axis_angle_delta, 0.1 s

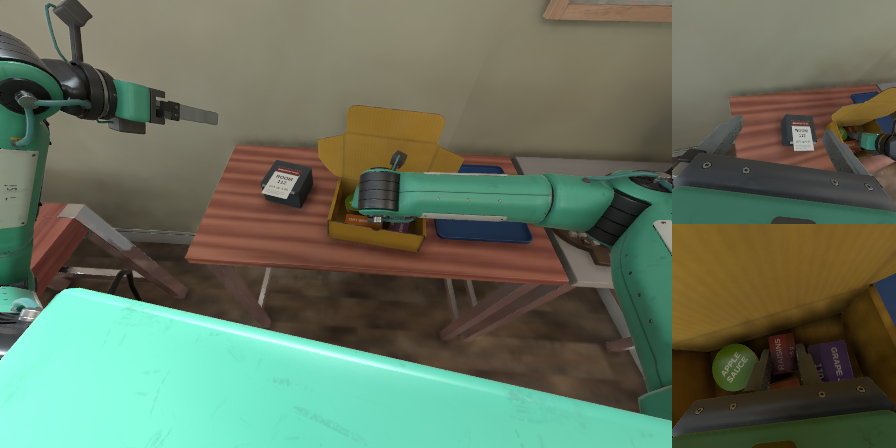R 550 -9 17, 53 -7 -84, -11 -99 1, 32. L 496 366 265, 74 -29 -61, -28 -95 12, 110. Base. Camera 125 16 530, 57 12 -81, 20 -98 0

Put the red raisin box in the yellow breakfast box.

right position: 0.0 0.0 0.0; rotation: -0.73 0.68 0.01 0.1; gripper: 4.2
left position: 0.0 0.0 0.0; rotation: 1.00 0.02 0.07 0.1
base: 0.0 0.0 0.0
